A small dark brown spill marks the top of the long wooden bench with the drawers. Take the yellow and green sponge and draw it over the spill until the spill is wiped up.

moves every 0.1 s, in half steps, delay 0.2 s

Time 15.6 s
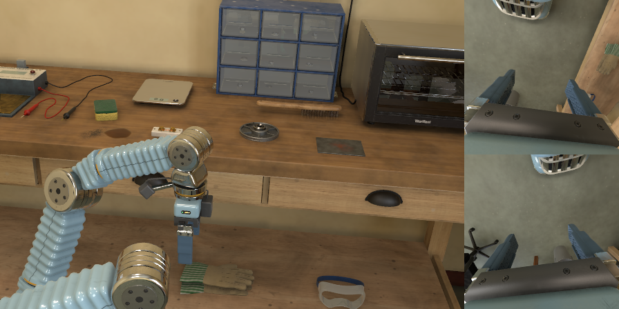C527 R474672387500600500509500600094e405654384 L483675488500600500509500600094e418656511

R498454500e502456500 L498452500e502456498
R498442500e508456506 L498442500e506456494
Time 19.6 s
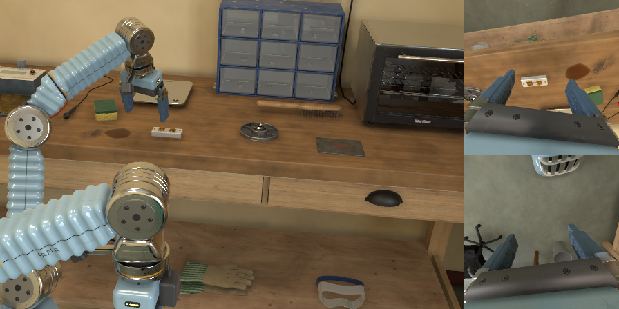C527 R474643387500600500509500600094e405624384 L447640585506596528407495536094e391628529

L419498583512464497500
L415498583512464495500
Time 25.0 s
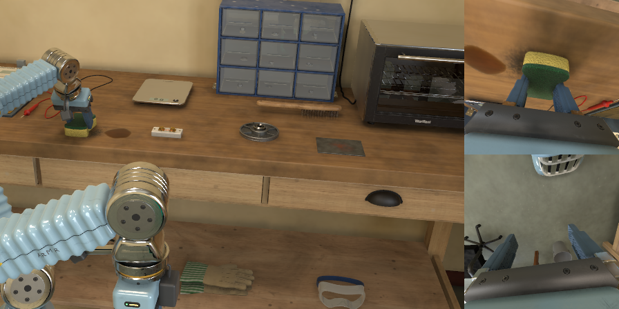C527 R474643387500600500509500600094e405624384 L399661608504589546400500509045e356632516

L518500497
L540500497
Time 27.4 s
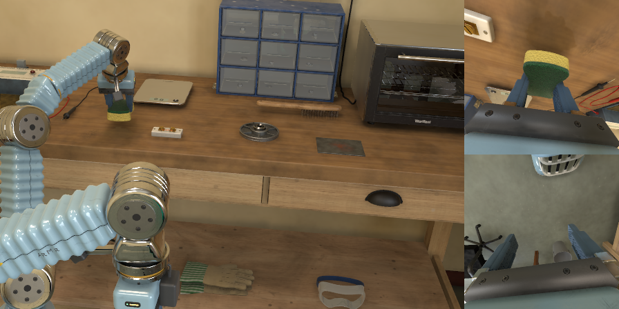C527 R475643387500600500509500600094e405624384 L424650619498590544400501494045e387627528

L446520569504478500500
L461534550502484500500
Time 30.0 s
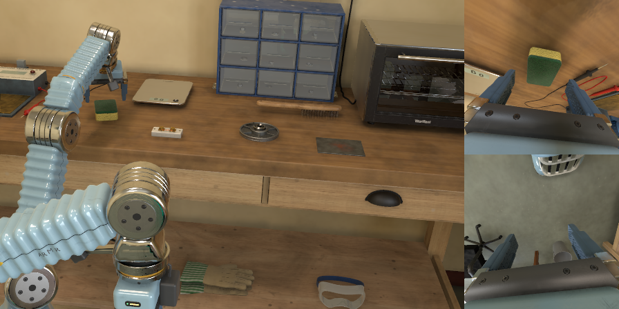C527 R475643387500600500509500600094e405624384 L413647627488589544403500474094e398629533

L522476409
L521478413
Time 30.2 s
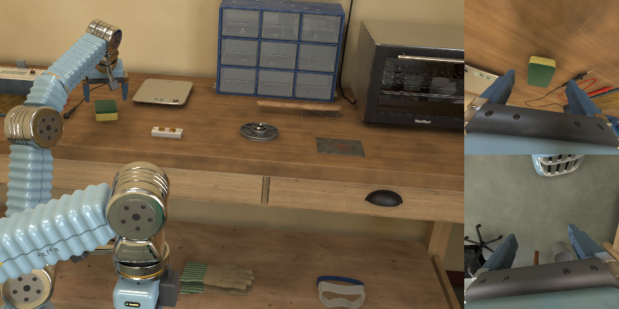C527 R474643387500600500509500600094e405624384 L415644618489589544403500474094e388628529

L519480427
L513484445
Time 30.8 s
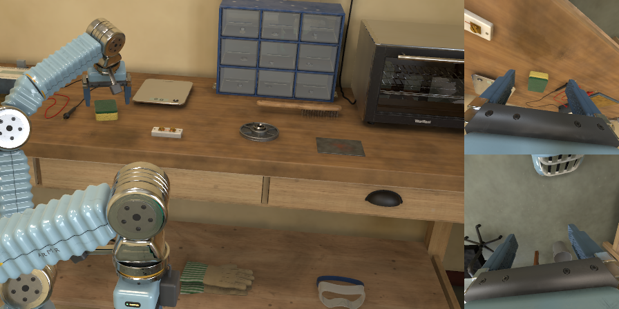C527 R475643387500600500509500600094e405624384 L420640602488589544403500474094e379627525

hold
hold
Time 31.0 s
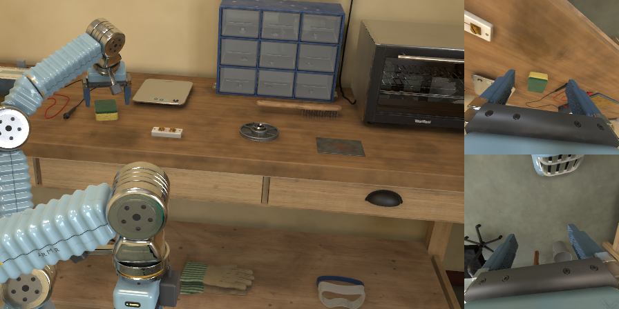C527 R474643387500600500509500600094e405624384 L420640602488589544403500474094e379627525

hold
hold
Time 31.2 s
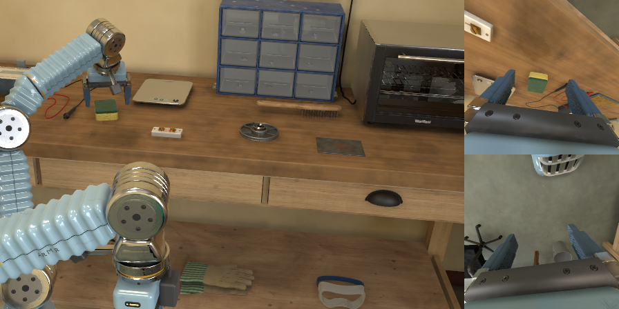C527 R474643387500600500509500600094e405624384 L420640602488589544403500474094e379627525

hold
hold
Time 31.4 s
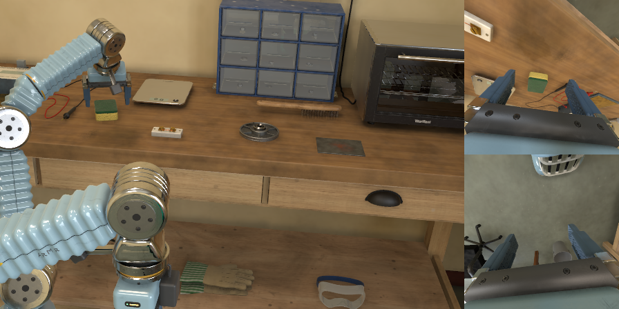C527 R474643387500600500509500600094e405624384 L420640602488589544403500474094e379627525

hold
hold
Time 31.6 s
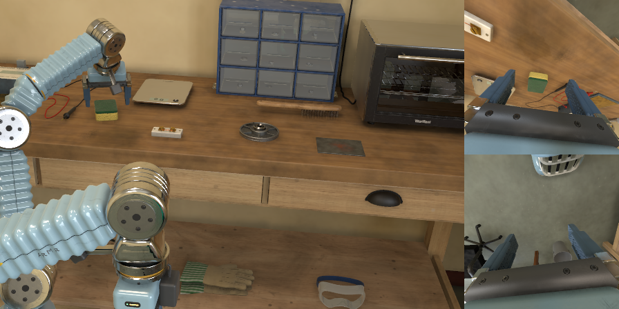C527 R474643387500600500509500600094e405624384 L420640602488589544403500474094e379627525

hold
hold
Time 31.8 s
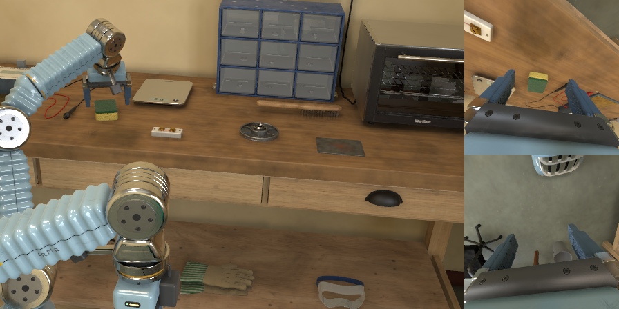C527 R474643387500600500509500600094e405624384 L420640602488589544403500474094e379627525

hold
hold
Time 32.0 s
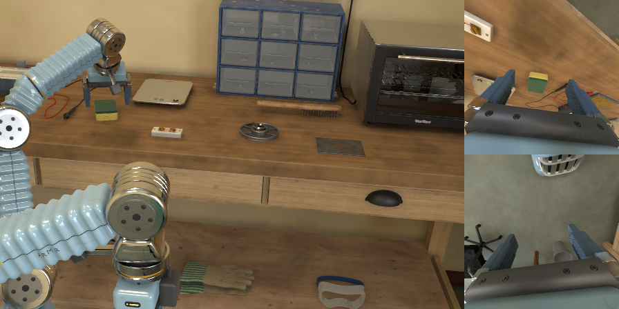C527 R474643387500600500509500600094e405624384 L420640602488589544403500474094e379627525

hold
hold
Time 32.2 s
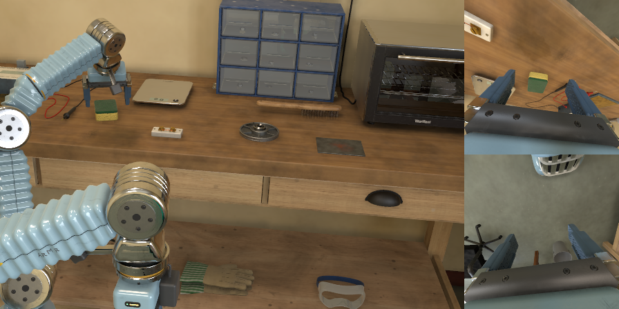C527 R474643387500600500509500600094e405624384 L420640602488589544403500474094e379627525

done
